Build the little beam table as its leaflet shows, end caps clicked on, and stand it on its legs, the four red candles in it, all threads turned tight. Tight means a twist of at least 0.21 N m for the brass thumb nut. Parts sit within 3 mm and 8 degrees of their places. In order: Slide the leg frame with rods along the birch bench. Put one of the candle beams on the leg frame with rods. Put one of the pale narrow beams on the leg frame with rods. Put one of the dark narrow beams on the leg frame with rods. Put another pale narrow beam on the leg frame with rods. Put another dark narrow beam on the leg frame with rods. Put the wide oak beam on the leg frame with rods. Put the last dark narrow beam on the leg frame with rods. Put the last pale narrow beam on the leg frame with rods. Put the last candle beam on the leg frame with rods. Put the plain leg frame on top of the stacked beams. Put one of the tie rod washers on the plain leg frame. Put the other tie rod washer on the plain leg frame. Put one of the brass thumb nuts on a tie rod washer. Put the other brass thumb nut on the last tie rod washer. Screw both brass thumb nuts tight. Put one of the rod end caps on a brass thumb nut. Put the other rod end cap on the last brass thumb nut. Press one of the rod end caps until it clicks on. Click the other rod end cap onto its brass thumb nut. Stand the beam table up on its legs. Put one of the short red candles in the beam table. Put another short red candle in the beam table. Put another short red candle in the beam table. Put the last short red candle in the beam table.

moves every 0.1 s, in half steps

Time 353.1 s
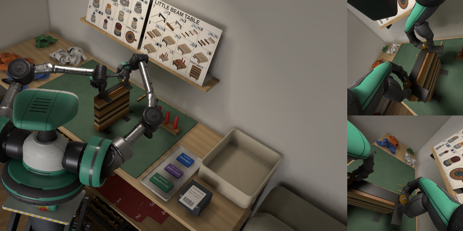C542 R476789630500600500436500577022t515528624i524566625m506565625r490541565l479539559e514768537 L451789601500600500525500403022t514472624i524435625m507435625r490460565l479461559e372740562

R498498499500522500500t500513496i499493498m499495498l501500497 L498498499500522500500t503485496i499505499
R499498497500568500500t500513496m500495498r500500497l501500497e525482478 L500498500500566500500i499506498m499506498r500500497l501500497
R499498497498604499500m500494498r500500497l501501497 L500498500500602500500i499507498m500506498r500500497e412522520
R497500501500618500500i499493498 L499498502500620500500l500500498
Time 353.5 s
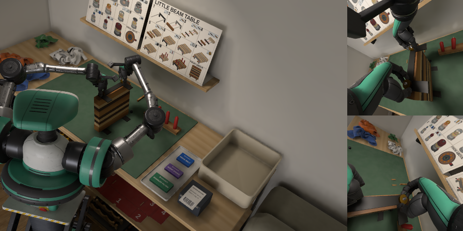C542 R476789629500600500479501598020t514530623i524565625m507565625r490541561l479540555e517765534 L451789600500600500478500403020t516471624i523435625m506436625r490460561l479461555e363743564

R497498501500622500500t502512497r500500497l500500498 L499498502500624500500i499506499r500500497l500500498e414546519
R499500502500622500500l500500498 L500500500500622500500
R500498500500620500500r500501497l500500498 L500498500500620500500t499486496r500499497l500499498
R500500500501620498500 L500500500498618499500
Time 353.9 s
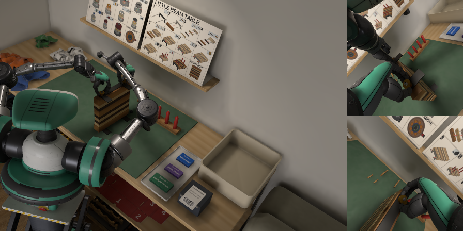C542 R476789630499600500557500582020t513529624i524564625m507564625r490541558l479540553e510758537 L451789601499600500413499451020t516471624i523435625m506436625r490459558l479460553e350754568

R500500500499612497500t502510497i499496499m500496498e400478548 L500500500498612499500t499490498i500505499m500504499l500500499
R500498500498578499500t501504500i500499500m500499500r500499501 L500500500499578497500t500497499i500502499m500501499r500501501l500501500
Rt500499500i500501500m500501500l500500501 L500498500501534498500t501501500i500499500m500499500l500501501
R503500499500470500500i500502500m500501500 L501498498502468501500t501501500e488478493
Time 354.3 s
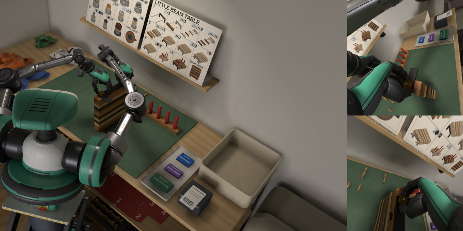C542 R476789630500600500586500551023t512527624i524565625m507565625r491540559l479540553e496755544 L451789601500600500400500491023t517472624i524434625m506435625r491460559l478461553e352763571

R501500498500418500500t501499500i500503500m500502500 L501498498501416503500t500502500i499498500m500498500
R502498497500388500500t501498500i500503500m500503500 L502498497500388500500t500502500i500498500m500498500e485428475
R502502497497382501500 L502500497501382498500t500503500i500497500m500497500
R501502498499378502500m500503500r500500501l500500501e568536464 L503500499501380498500i500498500
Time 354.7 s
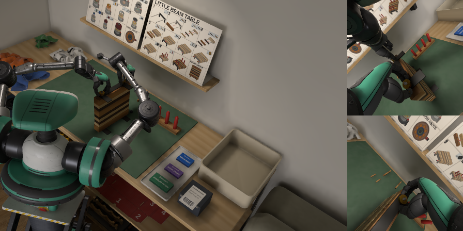C542 R476789630501600499530500595028t513525624i524568625m507568625r490540559l479540553e511759537 L451789600500600499433499426028t516475624i524431625m506432625r491460559l478461553e350751567

R500498500499376502500t501499500i500502500r500500502l500500502 L501498503501378498500t500501500i500499500m500499500
R500498500502376501500t502506500i499497500m500495500r500500507l500499506 L500500500500378500500t499495500i500505500m501504500r499500507l500500506e588446477
R500496500502378501500t502505500m500495500 L501498498500380500500
R500496500502402504500t501505500 L501498498502402501500t499495500i500505500m500504500
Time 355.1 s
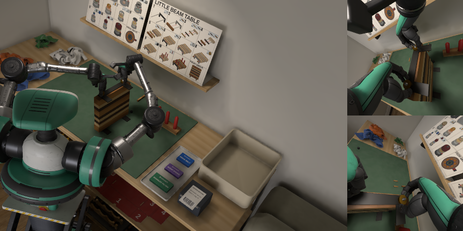C542 R476788630501600500450501586023t515528624i524566625m507566625r491540565l478539559e517765534 L451789601501600500508500400024t515473625i524435626m507434625r490460565l478461559e365741563

R500502500501440503500t500501500i500501500m500499500 L500502500501442503500t500497499i500500499m500499500
R499500502501500503500t500505499i500498500m499497499l500501500 L498500499499500502500t501493498i500502499m500502499r500499499l501500499
R497500501500560500500t500510497i499495499m499495498r500500497l501501498 L497500501499560502500t502487496i499504498m500505498r500500497l501500497e447504508
R497500498500602500500t501514496i499493498m499494497 L497498501500600500500t502486496i499505499
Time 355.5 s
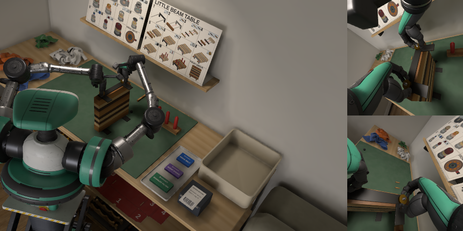C542 R476789630500600500459500591021t514529624i524566625m506565625r491540565l479540558e516766535 L451789601500600500497500400021t516471624i523436625m506435625r490460564l479461558e367740563

R497500498500618500500m500494498l501500497e502462489 L497498501500618500500t501486496i499506499m500506498r500500497
R497500501500622500500i499493498m500493498r500500497 L499498502500624500500r500500497l501499498
R499500502499622497500l500500498 L499500502500624500500l501499498
R499498502501620498500t503513497r500500497l500500498e429462537 L499500502500620500500t500487497r500500497l501499498e461568523
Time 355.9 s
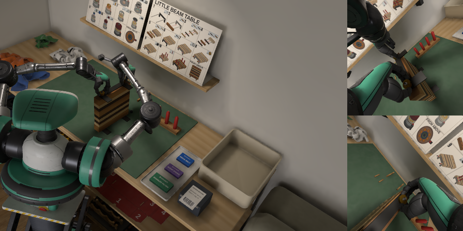C542 R476789629500600500539500592020t514529624i524565625m506564625r491540561l479540556e513759535 L451789600499600500425499434021t516471624i523435625m507435625r490460561l479460555e351750567

R499498502500620500500r499500497l500500498 L499498502498618499500r500499497l500500498
R500498500500612500500t502510497i499495499m500496498r500500498 L500498500499612497500t500491498i499505499m500504499r500500498
R500500500498578499500t501504499i500499500m500499500r500500501l500500501 L502500501499580497500t500497499i500502499m500502499r500500501l500500501e520540514
R500500500499534497500t500500499i500501500m500501500 L500500500499534497500t500501500i500499500m500499500
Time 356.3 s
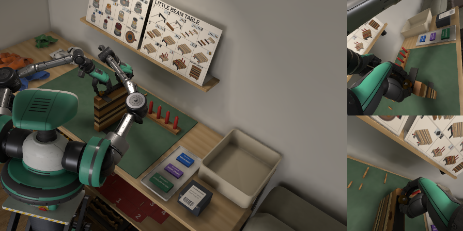C542 R476789630500600500586500551022t513528624i524565625m506564625r491540560l479540555e498755543 L451789601500600500400500492022t517472624i524435625m507435625r490460560l479460554e352762571

R503498499498470499500t501499500i500502500m500502500 L501498498500470500500t500501500
R503500499498418499500t501499500i500503500m500502500e572506464 L501500498500418500500t499502500i500498500m500498500
R501498498500388500500t501498500i500503500m500503500 L501498498500388500500t499502500i500498500m500498500
R501498498500382500500i500502500 L501498498500382500500t500502500i500498500m500498500e511426474
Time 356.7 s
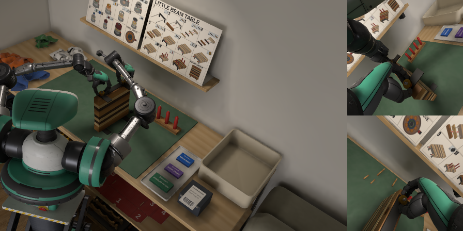C542 R476789630501600500548500588027t514526624i524568625m506567625r491540561l479540556e507756538 L451789601500600499419499441027t516474624i524432625m507432625r490460561l479460555e349755568

R501500498500378500500i500499500 L504498498500380500500
R500500500499376502500t500499500i500499500m500502500r500500502l500500502e548538475 L503500499501378498500
R500498500501376503500t501504500i500497500m500495500r499500505l500499504 L502498501501378498500t499495500i500505500m500504500r500500505l500501505e589446476
R502496501501380503500i500496500m500495500 L500500500500378500500
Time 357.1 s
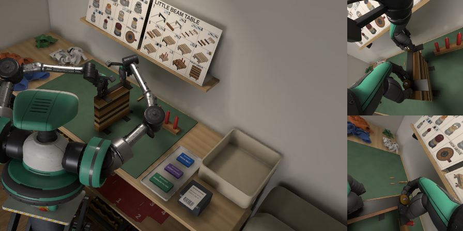C542 R476789630501600499468501595025t514526624i524567625m506566625r490540564l478539558e517763534 L451789601501600499488500401026t516474625i524433625m507433625r490460563l478460557e360743564

R502494501503404502500 L501496498502404501500t499498500i500505500m500505500
R498500499503448502500t501500500i500501500m500499499 L499500497501448503500t500496499i500500499m499500500
Rt501504499i499498499m500498499r500500499l501501499 Lt501492498i499502499m500502499r500500499l501500498
R498498499500498500500t501509498i499496499m500496499r500500497l501500497 L498500499t502487497i499504499m500504498r500500497
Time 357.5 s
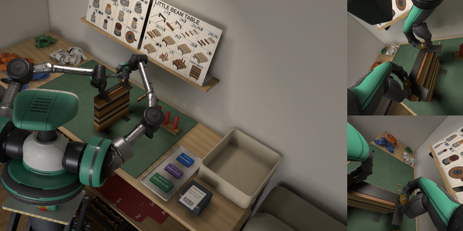C542 R476789630500600501439499579023t515528624i523566625m506565625r490540565l479539559e515767536 L451789601500600500521500402022t515472624i524435625m506435625r490460565l479461559e371740561

R498498499t500509498m500496499 Lt501492498i499503499m500502499l501500497
Rr500500497l501500497 Lt501492498m500502499r500500497l501500497
R498498499499508502500t500509498i500495499m500495498r500500497l501501497 L500500500500508500500t501492498i499504499m500503499r500500497
R498498499500546500500 L500500500500544500500l500500498e456502507
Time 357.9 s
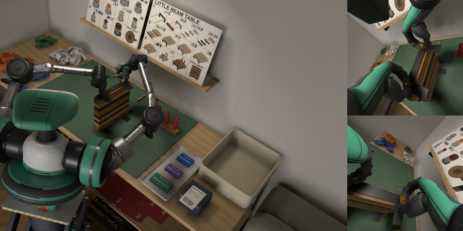C542 R476789630500600500442500581021t514529624i524565625m506564625r490540561l479540555e515767536 L451789601500600500517500401021t515471624i523435625m506435625r490460561l479461555e371740561

R498500499498586499500r500500497l500500498 L500498500498586499500r500500497l500500498
R498500499500614500500r500501497l500500498 L497498501498614499500t501490498l500500498e403532522
R497500501500622500500t502510498i499495499m500494498l500500498 L497500501500622500500t501488497i500505499m500504499r500499497l500499498
R499500502500622500500t503512497i499494499m500493498r500501498l500501498 L500498500500622500500t500487496i500506498m500504498l500499498
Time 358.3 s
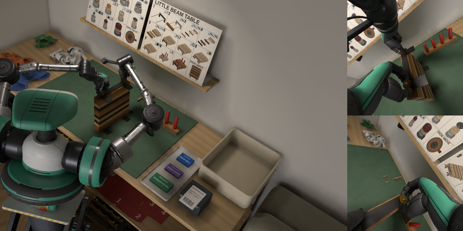C542 R476789630500600500514500599021t514529624i524565625m506564625r490540558l479540553e516761533 L451789600499600500444499417021t516471624i524435625m506435625r490460558l479460553e355745565

R500500500501620498500t503513496i499494498r500501498e436460534 L500500500500620500500e450564522
R500500500499620497500l500501499 L500500500498618499500t500486496i499508498m500507498r500499499l500499498
R500500500499618497500t502512497m500495498r500501499 L500498500499616497500t500487497i499507499m500506499l500499499
R500500500498590499500t501505499i499498500m500498499 L500500500499590497500t500494499i499503499m500503499
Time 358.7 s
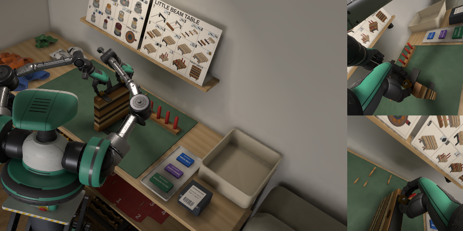C542 R476789630500600500581500559020t514528624i524564625m506563625r490541557l478541552e502755541 L451789601500600499402500481020t515471624i524436625m506435625r490458557l478459551e350758570

R500500500500550500500t500500501i500500501m500501500r500499501 L500500500501550498500t500501500i500500499m500500499r500501501l500501501
R501500498500488500500t500499500i500502500m500501500r500499501e511496493 L501500498502488501500t500501500i500499500m500498500l500501501
R501500498498430499500t501499500i500502500m500502500 L501498498502430501500t500502500i500498500m500498500
R502498497498394499500t501498500i500503500m500502500 L501498498500394500500t500502500i500498500m500497500e482430475
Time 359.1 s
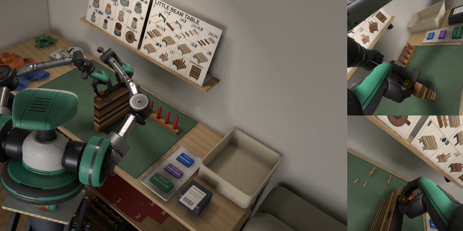C542 R476789630501600500569500572025t514526624i524566625m506566625r490540557l478541552e501754541 L451789601500600500407500464025t515473625i524433625m506433625r490460558l478460552e350758570

R502500497500382500500t500497500i500504500m500503500 L501500498500382500500t500502500i500497500m500497500
R501500498499380502500m500503500e573528459 L503500499500380500500i500498500
R502498501499378502500t500499500m500503500r500500501l500499501 L503498499501378498500t500502500r500500501l501500502
R500498500501376503500t501506500i500496500m500495500r500500509l501498508 L500498500501378498500t500495500i499504500m500503500r500500508l501501507
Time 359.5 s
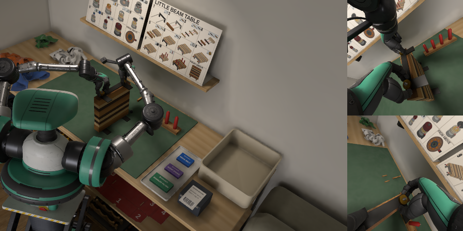C542 R476789630501600499495501600030t514524624i524569625m506569625r490540558l478540552e515760534 L451789601501600499462500407029t515475624i524431625m506431625r490460559l478460553e355744565

R502500501502378501500i500496500m500495500 L500498500500380500500m500504500l501501507e600458476
R501498503503392502500t501506500i500496500m500495500 L500498500501392503500i500504500m500504500
R499500502501428503500t501501499i499500500m500499499 L501500498501428503500t500498499i500501500m500501500
R498498499501466503500t501507498i499498499m500497498r500500499l500500499 L498500499500466500500t501493498i500502499m500501499
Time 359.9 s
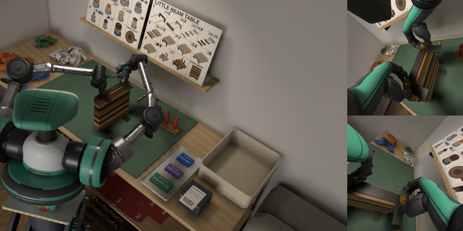C542 R476789630500600500437500578023t516528624i524567625m506565625r490540566l479539560e515767536 L452789601500600500523500403023t514473625i524435625m506434625r490460566l479461559e371739561

Rt500512497i499495499m500495498r500500497l500500497 L498500499500490500500t502488497i499504499m500503499r500500497l500500497
R497498501500510500500t500510498i500495499m500496499l501500497 L498498499499510502500t503484496i499505499m500505498
R498498499500554500500r500500497e518482481 L500498500499554502500l501500497e454502507
R498500499500594500500t500508498r500500497l501501497 L500500500500594500500i499507498m499506498r499500497l501499498
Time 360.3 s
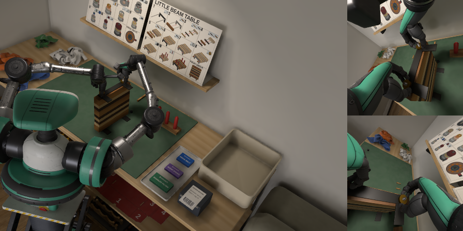C542 R476789630500600500454500589021t515529624i524566625m506565625r490540563l479539556e516766535 L451789600500600500503500400021t515471624i523436625m506435624r491460563l479461556e369739561

R498500499500616500500 L497498501500616500500l501499498
R497500501500622500500t501511497i499495499m500494498r500500497e482458503 L497500501500622500500t501486496r500500497l500500498e409550525
R499500502500622500500t502512496r500500497l500500498 L499500502500622500500r500499497l500500498
R499500502501620498500t503513496i499495498l500500498 L500498500498622499500
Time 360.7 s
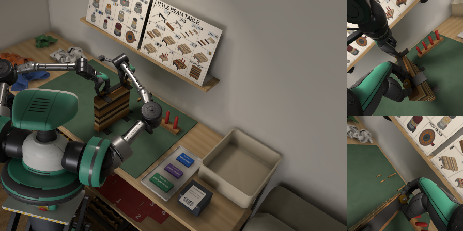C542 R476789629499600500533500594021t513530624i524565625m506565625r491540559l479540553e514758534 L451789600499600500429499429020t516470624i524435625m505436624r490459559l479460554e352747566

R501500503499620497500r500501497e416470543 L499500502498620499500t499486496r500499497l500499498
R501500503498618499500t503512497i499496499 L499500502498618499500t499488497
R500498500498590499500t501506499i500498500m500498499r499500500 L500498500499590497500t500495498i500503499m500502499r500500499
R501500498498550499500t500501500i500501501m500501500r500499501l500500501 L502500501499550497500t500501500i499500500m500500499r500500501l500501501
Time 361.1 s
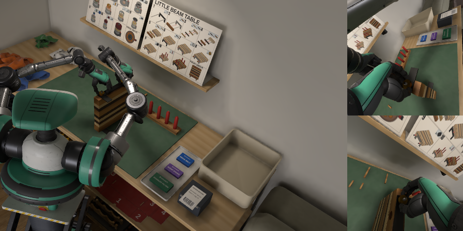C542 R476789630500600500586500552021t513528624i524565625m506565625r490541558l479540552e498754543 L451789601500600499400500491021t516471624i524435625m505435624r490459557l478459552e351761571

R503500499498488499500t500499500i500502500m500502500 L503498499500488500500i500499500m500499500e491488495
R503500499500432500500t501499500i500502500m500502500e562500469 L501498498502430501500t500501500i500498500m500498500
R504498498500394500500t501498500i500503500m500502500 L501498498502392501500t500501500i500497500m500497501r500500501
R502498497500382500500t500498499i500503500m500503500 L501498498501382498500t500502500i500497500m500497500
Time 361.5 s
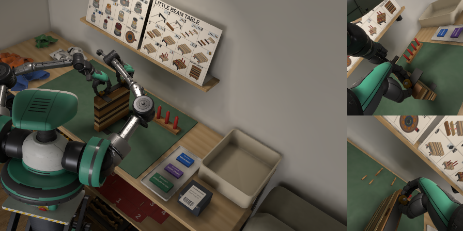C542 R476789630500600500553500585027t514526624i524568625m506567625r491540558l479540553e506755539 L451789601500600499416499446026t516473624i524432625m505433625r490459559l478460553e349754568

R501500498500380500500i500502500 L504500498501382498500t500502500e534428474
R500500500500378500500t500498500m500502500r500500502l500500502 L503500499500380500500t500503500i500499500m500499500r500500502l501500502
R500498500502376501500t501504501i500497500m500496500r499500508l500499506e532536484 L500500500500378500500t499496500i500504500m501503501r500501507l501501506e585440474
R502498501501378503500t501504501i500496500m500495500 L500498500502378501500t499495500i500505500
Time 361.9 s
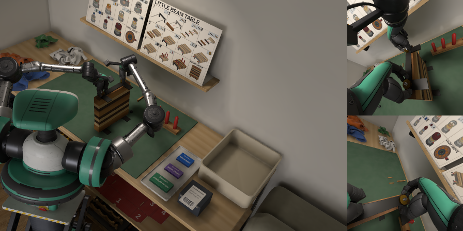C542 R476789630501600500474501596027t514526624i524568625m506567625r490540563l479539557e517762533 L451789601501600499482499402026t516474624i524432625m506433625r490460563l479461557e359742563

R502498501501392503500t501505500i500496500m500495500 L500498500502392501500m501504500l500500504
R500500500501428503500t501501500i500496500m500499500 L501500498501428503500t500498500i500500499m500500499
R499500502502480501500t501505499i499499500m500498499r500500499 L500500500499478502500t501494498i499502499m500502499r500500499l500499499e521494492
R498500499500544500500t501510497i499497499m500496498r500500497l501501498 L497500501499542502500t502488497i499504499m500504498r500500497l500500497
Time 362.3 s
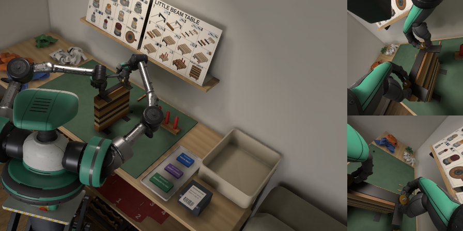C542 R476789630500600500441500581022t515528625i524566625m506565625r490540566l478539559e515766536 L452789601500600500519500402023t514472624i523435625m506434625r490460565l479461559e372738560

R499498497500592500500t500511497m500496498e521470476 L497498498500592500500l501500497
R498500499500616500500i499495499m500495499r500500497l501501497 L497498501500616500500t501490497r500500497l501500497
R497500501500622500500t501511497i499493498m500493498r500500497 L497500501500624500500t500489497i500505499m500504499r500500497e407548524
R499500502500622500500t501512497l500500498 L499500502500624500500t500488496m500505498l500500498
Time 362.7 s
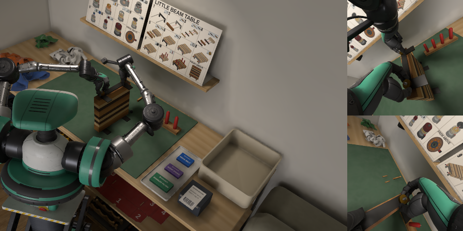C542 R476789629500600500514500599021t514530624i524566625m506565625r490540562l479540556e516760533 L451789600499600499445499417021t516470624i524435625m506434625r491460561l479461555e355744565

R499500502501620498500t502513496i499493498m500493497r500500497l500500498 L499498502500622500500i499506498r500500497l500500498
R499500502501618498500l500500498e415466545 L499500502500618500500t499487496i499507498m500507498l500500498
R499500502498618499500t502513497i499495499 L501500503498618499500t499489497i499506498m500506498
R500498500498590499500t501506499i500498500m500498500 L502498501499590497500t500495499i500503500m500503500e521550519
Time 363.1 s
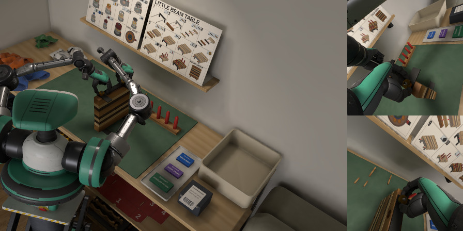C542 R476789630500600500581500559021t513529624i524565625m507564625r490540560l478540554e502754541 L451789601499600500402499481021t516471624i524435625m507435625r491460559l479461553e350758570

R500498500498550499500t500501500i500501500m500501500r500500501l500500501 L502498501499552497500t500501500i500499500m500499500r500500501l500500501
R503498499500488500500t501499500i500502500m500501500 L501498498501488498500m500498500
R503500499500430500500t501499500i500503500m500502500 L502500497500430500500t499501500i500498500m500497500
R502500497500394500500t501499500i500503500m500502500 L502498497500394500500t499502500i500498500m500497500e482434475
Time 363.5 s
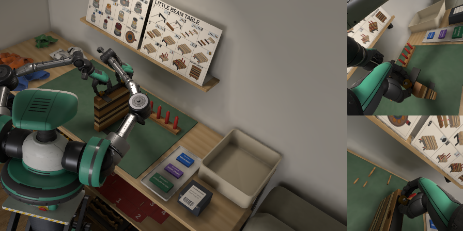C542 R476789630501600500569499573026t514526625i524567625m507566625r490540561l478540555e501754541 L451789601500600500407500464025t516473624i524433625m507432625r491460560l479461554e350758570

R502500497500382500500t500498500i500503500m500503500 L503498499500384500500t500502500i500498500
R501500498499380502500t500498499i500501500 L503498499501382498500m500499500e533422471
R500500500499378502500t500498500m500502500r500500502l500500501 L503502499501378498500t500502500r500500502l500500502
R500500500499378502500t501506500i500497500m500496500r500500505l501499505e531538486 L500500500501376498500t499496500i500504500m500503500r499500506l500500505e585438471
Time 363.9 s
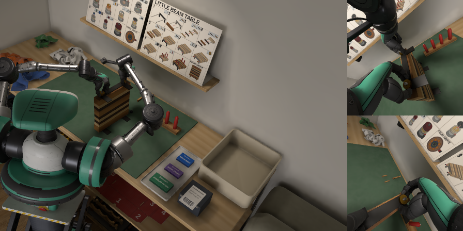C542 R476789630501600499494501600029t514524624i524569625m507569625r490540562l478540555e516760534 L451790601500600500462500407028t516474624i524431625m507431625r491460561l479461555e354743564

R502498501501378503500t501505500i500496500 L500498500500378500500m500504500
R502498501502394504500t501505500i500496500m500495500 L500498500500394500500i500505500m500504500
R497498501502434504500t501501500i499500500m500499500 L501498498500436500500t500499500i499501500m500501500
R497498501502474501500t501506498i499497499m500497498r500501499l500500499 L498500499499474502500t501495499i499501500m500501500
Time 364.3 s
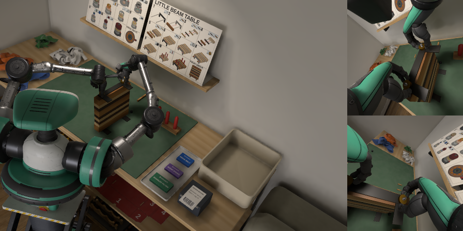C542 R476789630500600500439500580023t515528625i524567625m507565626r490540566l479539560e515766536 L451789601501600500520500402024t514473625i524435625m507434625r490460566l478461559e371738560

Rt501512497i499495499m500496498r500500497l500500497 Lt502489497i499503499m499503499r500500497l501500498
Rt500510498i500496499l501500497 Lt502485496i499506498m499505498
Rt500509498i500495499r500500497 Ll501500497
Rr500500497l501501497 Lt502487497i499508498m500506498r500500497
